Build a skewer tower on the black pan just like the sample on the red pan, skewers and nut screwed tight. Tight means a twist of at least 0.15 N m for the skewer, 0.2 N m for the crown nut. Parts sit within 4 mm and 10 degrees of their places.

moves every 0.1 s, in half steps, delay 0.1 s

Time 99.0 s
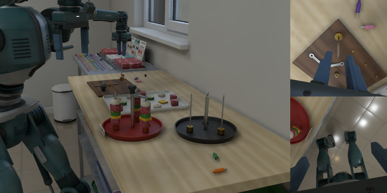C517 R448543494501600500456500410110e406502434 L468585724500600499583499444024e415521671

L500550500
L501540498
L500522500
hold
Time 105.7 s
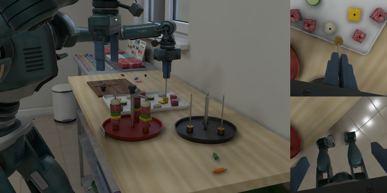C517 R479543461501600500480500402110e454502391 L529587599500600500588500547004e454542618

L596500406501476498500
L596504406501474498500
L594504408501476498500
L587504414501478498500
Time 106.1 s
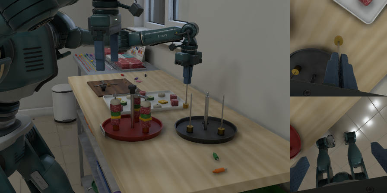C517 R479543461501600500480500402110e454502391 L549587578499600500578500562004e476547600

L576502424501480498500
L559502441499484497500
L544502459499490497500
L522502481501494498500
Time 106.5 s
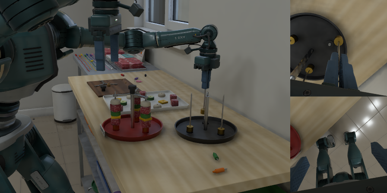C517 R479543460501600500480500402110e454502391 L564588563500600500569500572004e490544579

L508500495
L501500503500500500500
hold
hold
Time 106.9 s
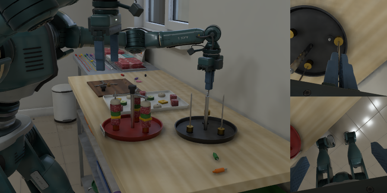C517 R479543461501600500481500402110e454502391 L566588562500600500568500573004e492543574

hold
hold
L497500501
L497500501
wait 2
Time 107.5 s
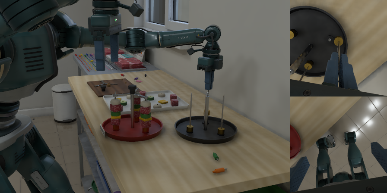C517 R479543461500600500480500402110e454502391 L566588562500600500568500573004e492543575

L497500492500496500500
L494502483500492500500
L491504473498488499500
L491504469498486499500
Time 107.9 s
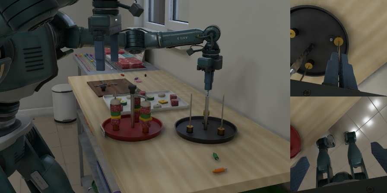C517 R479543461500600500480500402110e454502391 L565588560500600500566500575004e492544575

L493508478498490499500
L496512488
L499510497500498500500
hold
